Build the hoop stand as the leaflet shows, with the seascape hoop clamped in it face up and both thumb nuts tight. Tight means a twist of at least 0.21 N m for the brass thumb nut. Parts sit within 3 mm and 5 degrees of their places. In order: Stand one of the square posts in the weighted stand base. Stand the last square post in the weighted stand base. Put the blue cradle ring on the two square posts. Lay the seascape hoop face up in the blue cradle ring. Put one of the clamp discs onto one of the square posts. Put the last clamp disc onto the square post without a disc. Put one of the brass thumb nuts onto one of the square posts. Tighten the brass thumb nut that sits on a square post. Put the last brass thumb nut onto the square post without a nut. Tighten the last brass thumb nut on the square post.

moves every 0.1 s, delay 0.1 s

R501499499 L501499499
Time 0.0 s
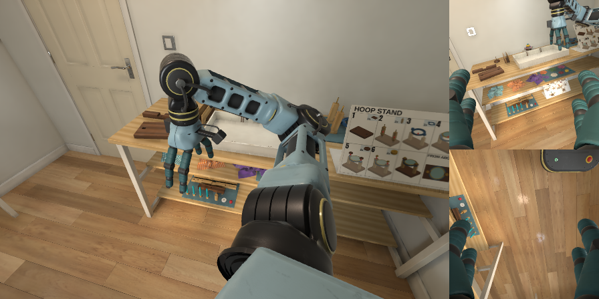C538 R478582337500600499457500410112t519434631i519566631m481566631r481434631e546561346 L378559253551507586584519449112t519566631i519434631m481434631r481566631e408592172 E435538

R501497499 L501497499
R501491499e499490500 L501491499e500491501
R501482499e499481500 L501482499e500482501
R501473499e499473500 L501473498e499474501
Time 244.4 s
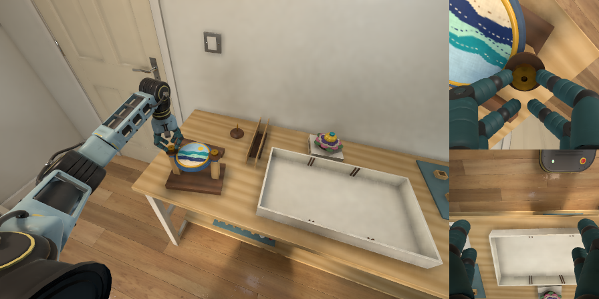C546 R604579257499600500406500535112t519434631i519566631m481566631r481434631e618557190 L447627380500600500403500475020t519519630i519482631m481493627r481508627e417584310 E520546

L510498497500572500500t500476489i500535480m500521487r500479487
L510498495500572500500
L509498493500572500500
L508498491500572500500
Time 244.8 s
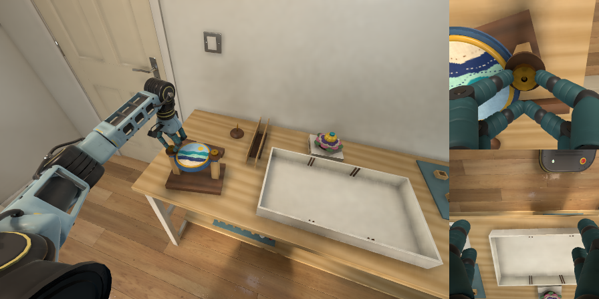C546 R603579257499600500406500535112t519434631i519566631m481566631r481434631e618557190 L451627379499600500415500553019t519518630i519482631m481495626r481505626e416581311 E520546

L506498490500571499500
L504498489500571499500
L501499488500572500500
L499499488500572500500e491498496
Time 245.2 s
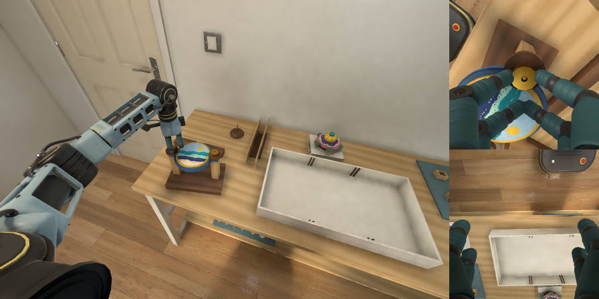C546 R603579257499600500406500535112t519434631i519566631m481566631r481434631e618557190 L453627376500600500480500598019t519518630i519482631m481495626r481505626e414580311 E520546

L497499488500572500500
L495499488500572500500
L494499490500570500500
L493498492500561500500
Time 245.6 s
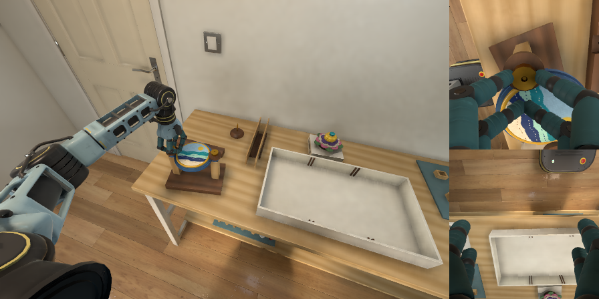C546 R603579257499600500406500535112t519434631i519566631m481566631r481434631e618557190 L452626373500600500558500582019t519518630i519482631m481495626r481505626e410578309 E520546

L493498494500551500500
L494498495500543500500
L494499496500540500500
L494498497500539500500
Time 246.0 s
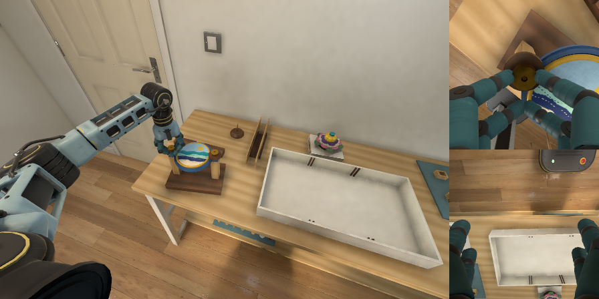C546 R604578257499600500406500535112t519434631i519566631m481566631r481434631e619557190 L450626371500600500591500541019t519518630i519482631m481495626r481505626e407576308 E520546

L494498498500538500500
L494498499500538500500
L494498499500536500500
L496498499500526500500
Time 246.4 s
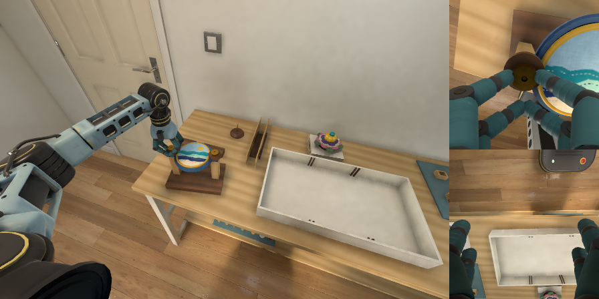C546 R604578257499600500406500535112t519434631i519566631m481566631r481434631e619557190 L448626371500600500600500493019t519518630i519482631m481495626r481505626e405575307 E520546

L497499499500515500500
hold
hold
hold
